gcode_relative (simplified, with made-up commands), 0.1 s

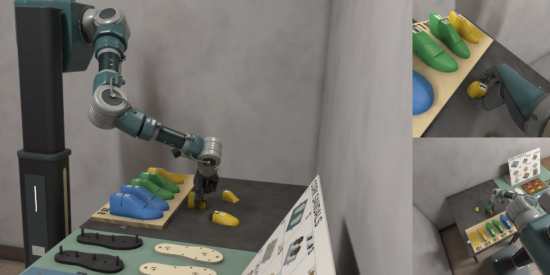R 28 -480 25, -3 15 -99, 99 14 -1, 33, tips 15 21 125, 24 68 126, 6 70 126, -10 40 66, -22 39 59. Base. Camera -1208 -785 511, 95 22 -21, 23 -97 4

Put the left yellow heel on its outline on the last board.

G91 G1 X0.0 Y0.0 Z0.0 A0.0 B0.0 C0.0 S15.9
M100 (thumb) 0.5 6.8 -2.7
M100 (index) -0.5 -2.8 -1.2
M100 (middle) 0.0 -3.2 -1.3
